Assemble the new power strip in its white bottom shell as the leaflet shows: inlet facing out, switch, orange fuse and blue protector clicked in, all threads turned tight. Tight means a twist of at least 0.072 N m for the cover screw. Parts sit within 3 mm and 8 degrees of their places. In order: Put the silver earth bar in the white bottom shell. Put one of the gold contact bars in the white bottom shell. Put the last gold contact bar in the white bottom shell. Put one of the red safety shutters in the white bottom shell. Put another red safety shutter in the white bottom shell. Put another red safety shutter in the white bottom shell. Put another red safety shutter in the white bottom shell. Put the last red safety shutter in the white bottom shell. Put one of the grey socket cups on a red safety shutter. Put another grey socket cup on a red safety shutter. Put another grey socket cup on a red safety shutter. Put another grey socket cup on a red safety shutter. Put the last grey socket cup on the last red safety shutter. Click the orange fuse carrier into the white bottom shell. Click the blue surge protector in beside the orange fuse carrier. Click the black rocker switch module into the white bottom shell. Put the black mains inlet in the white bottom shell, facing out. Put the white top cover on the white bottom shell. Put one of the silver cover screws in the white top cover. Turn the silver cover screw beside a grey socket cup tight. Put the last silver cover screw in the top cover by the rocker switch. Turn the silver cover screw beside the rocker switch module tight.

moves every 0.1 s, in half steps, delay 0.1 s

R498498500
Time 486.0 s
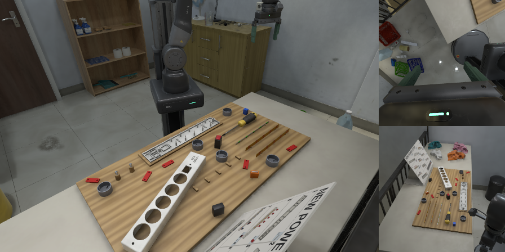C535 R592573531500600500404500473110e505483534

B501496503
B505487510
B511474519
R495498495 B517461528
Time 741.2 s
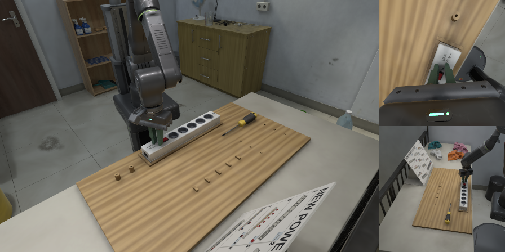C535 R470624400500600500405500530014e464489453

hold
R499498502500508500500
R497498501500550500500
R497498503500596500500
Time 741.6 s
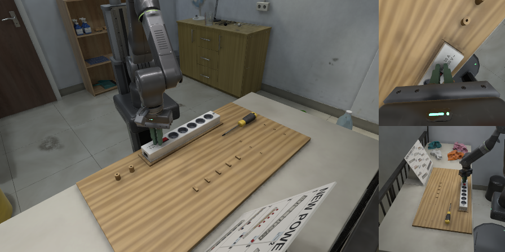C535 R470624400500600500403500526008e464489453

R496498505500616500500
R495498506500620500500
R497498507498620499500
R499498508498612499500
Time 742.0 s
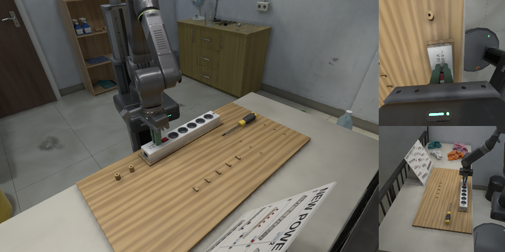C535 R469624401500600500446500584008e463489453

R500498504500572500500
hold
R499498502500504500500
hold
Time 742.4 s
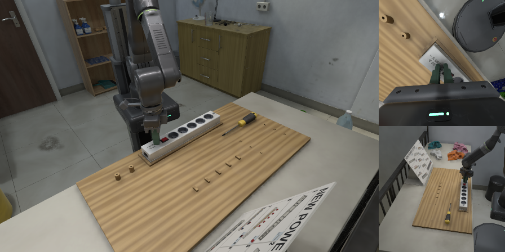C535 R469624401500600500497500600008e463489454

R499498502500500500510
R499498502500500500506
hold
hold
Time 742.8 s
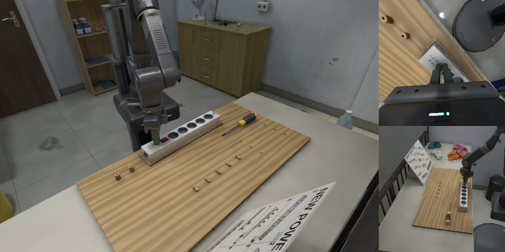C535 R469624401500600500497500600014e463489454

R500500500500492500500
R501500498500450500500
R502500496500406500500
R502498496500384500500
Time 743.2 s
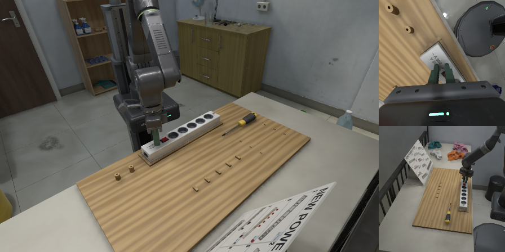C535 R469624401500600500472500596014e463489454

R503498497500380500500
R505498498500378500500
R505498498500386500486
R503498499500430500500
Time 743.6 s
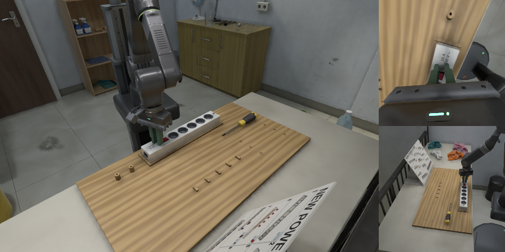C535 R470624400500600500408500539014e464489453

R502500501500474500500
hold
hold
hold
R499500502500508500500
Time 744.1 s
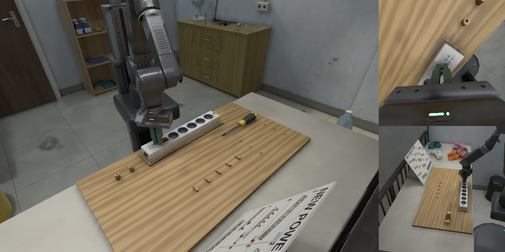C535 R470623400500600500402500519007e464489453

R497500501500550500500
R497500503500596500500
R496500505500616500500
R495500506500620500500
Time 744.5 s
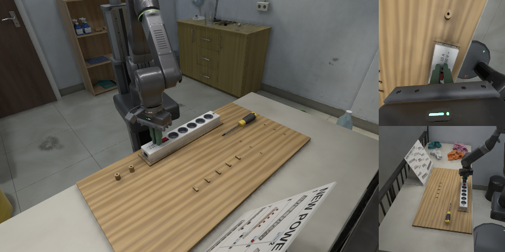C535 R469623400500600500428500570007e464489453

R497500507500620500500
R499500508500612500510
R500500504500572500507
hold
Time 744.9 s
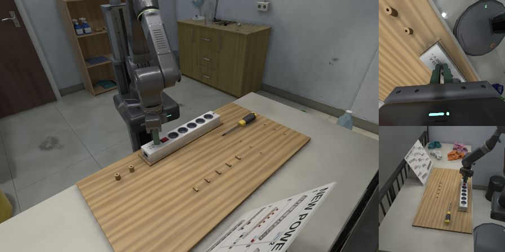C535 R469624401500600500495500600016e463489454

R499500502500504500500
R499498502500492500500
R500498500500450500500
R502500496500406500500
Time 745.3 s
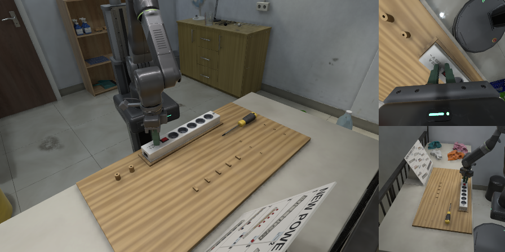C535 R469624401500600500482500598014e463489454

R502500495500384500500
R504498495500380500500
R503498497500378500500
R505500498500386500486
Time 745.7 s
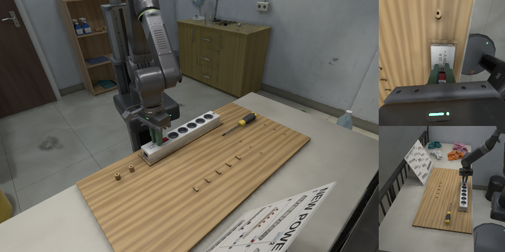C535 R470624400500600500413500549014e464489453

R503500499500430500500
R502498501500474500500
hold
R499498502500508500500
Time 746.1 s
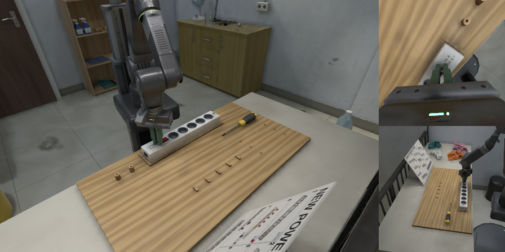C535 R470624400500600500402500519007e464489453

R498500504500550500500
R496500505500596500500
R496500505498618499500
R495500506498622499500
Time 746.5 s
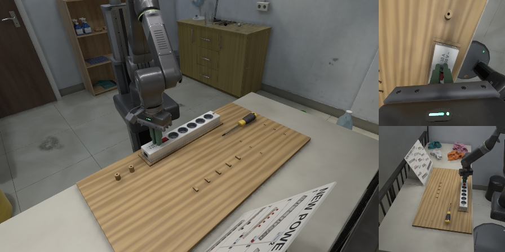C535 R469624400500600500429500570007e464489453

R497500507500620500500
R499500508500612500510
R500500504500572500507
hold
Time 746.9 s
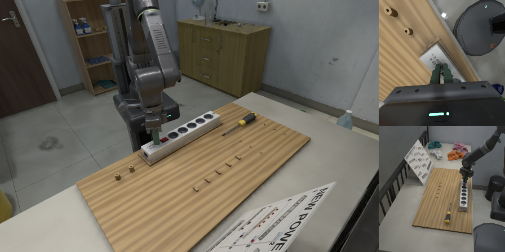C535 R469624401500600500495500600017e463489454

hold
R499498502500492500500
R500498500500450500500
R502498496500404500500
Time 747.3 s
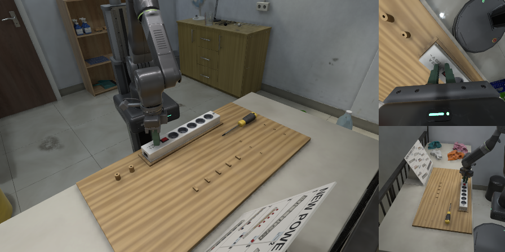C535 R469624401500600500482500598014e463489453

R502500495500384500500
R503500497501380498500
R505498498501380498500
R505498498500388500486
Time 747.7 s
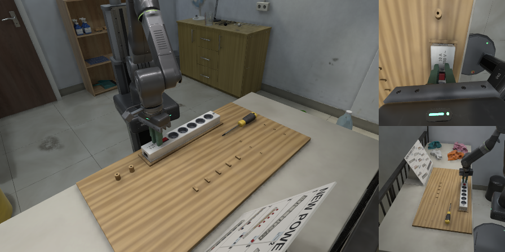C535 R470624400500600500413500549014e464489453

R503500499500428500500
hold
R499500502500496500500
hold
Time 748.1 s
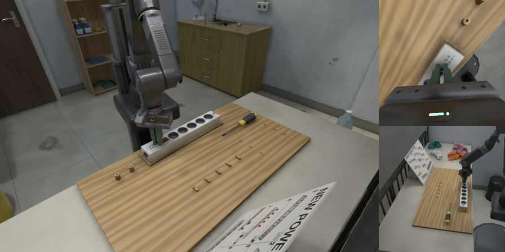C535 R470624400500600500402500519008e464489453

hold
R499500502500508500500
R498500504500550500500
R496500505498596499500
R496500505498618499500
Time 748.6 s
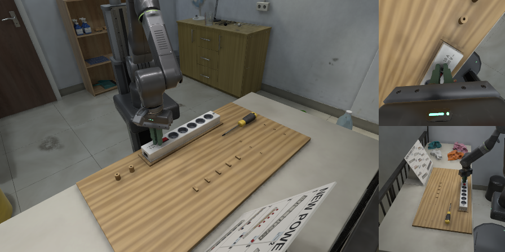C535 R470624400500600500410500543007e464489453

R495500506500620500500
R497500507500620500500
R499500508500612500500
R500500504500572500500
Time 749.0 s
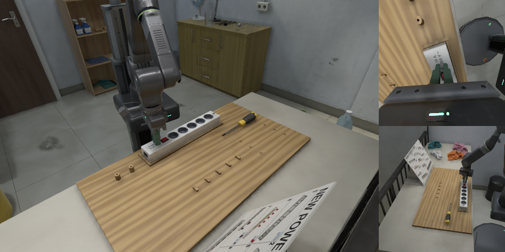C535 R469624401500600500466500594007e463489453

hold
R502500501500504500500
hold
hold
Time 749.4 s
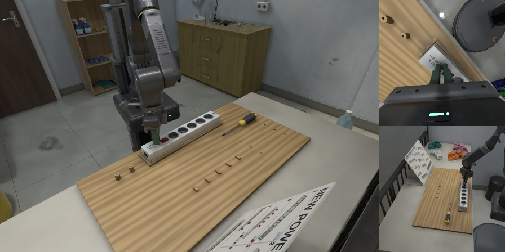C535 R469624401500600500497500600007e463489454

R502500501500500500510
R502500501500500500507
hold
hold
R500500500500490500500
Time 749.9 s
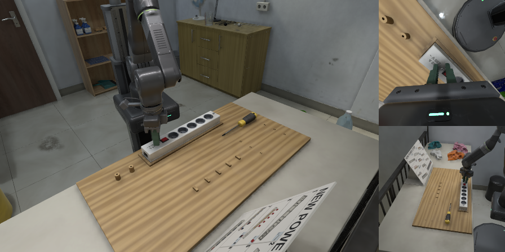C535 R469624401499600500498500600017e463489454

R498498499500448500500
R499498497501404498500
R502500495501384498500
R504500495500380500500
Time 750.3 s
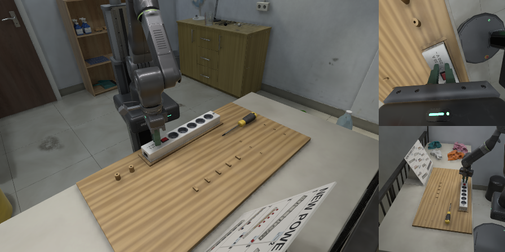C535 R469624401500600500452500588014e463489453

R505498498500380500500
R505498498500388500486
R503500499500428500500
R502500501
